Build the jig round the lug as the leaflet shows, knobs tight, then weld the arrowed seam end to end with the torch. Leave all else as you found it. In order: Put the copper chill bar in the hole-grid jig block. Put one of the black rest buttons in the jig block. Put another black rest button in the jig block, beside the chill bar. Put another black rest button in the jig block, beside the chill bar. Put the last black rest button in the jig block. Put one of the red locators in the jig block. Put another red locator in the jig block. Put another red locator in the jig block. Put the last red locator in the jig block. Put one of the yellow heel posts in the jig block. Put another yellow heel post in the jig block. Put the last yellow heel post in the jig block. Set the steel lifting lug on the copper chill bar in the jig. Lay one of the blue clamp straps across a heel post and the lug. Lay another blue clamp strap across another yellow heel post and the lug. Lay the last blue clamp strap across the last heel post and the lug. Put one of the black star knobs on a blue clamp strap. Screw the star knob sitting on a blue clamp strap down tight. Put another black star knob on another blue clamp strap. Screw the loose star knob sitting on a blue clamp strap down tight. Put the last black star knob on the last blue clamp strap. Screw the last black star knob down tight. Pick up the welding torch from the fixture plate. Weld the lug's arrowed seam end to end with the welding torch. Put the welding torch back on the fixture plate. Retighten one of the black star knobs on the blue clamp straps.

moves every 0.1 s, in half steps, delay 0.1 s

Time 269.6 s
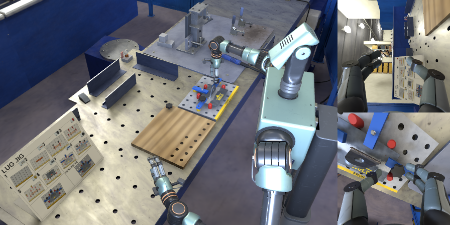C542 R555795653501600500487500599052t500465646i512534646m488534646e613735600 L475757454459498591495600499055t500537645i512465646m488465646e567759360

R394496426500458500500
R393498424500456500500
R396496426500456500500
R396496426500456502500
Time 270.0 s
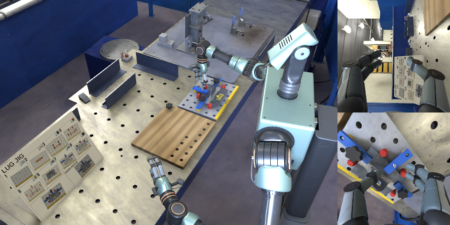C542 R532795638501600500457500590052t500465646i512534646m488534646e596746592 L475757454459498591495600499055t500537645i512465646m488465646e567759360

R396498426500456502500
R395498424500456500500
R393498424500456500500
R394498426502458500500
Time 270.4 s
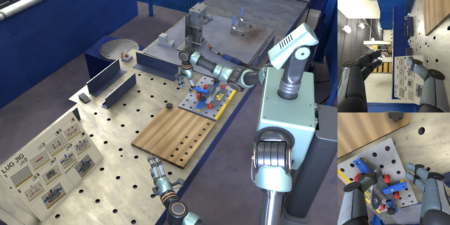C542 R510795624500600499430501572052t500465646i512534646m488534646e575749581 L475757454459498591495600499055t500537645i512465646m488465646e567759360

R400510429502460500500
R409528435500462500500
R436544453500472502500
R468550475502486502500
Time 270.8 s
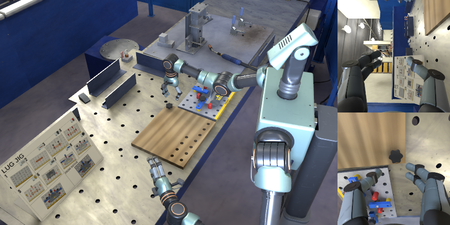C542 R490800611501600500414501551052t500465646i512534646m488534646e559745571 L474757454459498591495600500055t500537645i512465646m488465646e567759360

R493540493502494502500
R502516500
hold
hold
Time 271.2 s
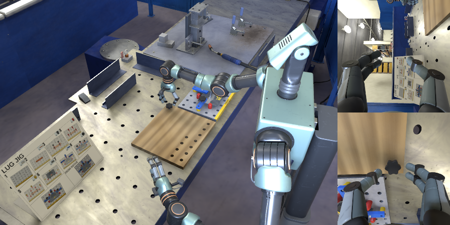C542 R489805610500600500413500549052t500465646i512534646m488534646e558745569 L475757454459498591495600499055t500537645i512465646m488465646e567759359

hold
hold
hold
R506498501
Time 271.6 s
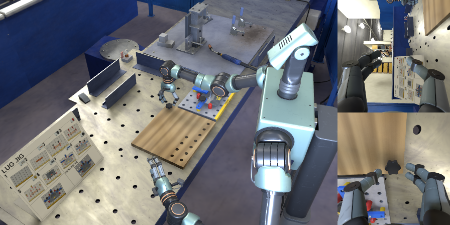C542 R489805610500600500413500549052t500465646i512534646m488534646e558745569 L475757454459498591495600500055t500537645i512465646m488465646e567759360

hold
hold
hold
R502500498
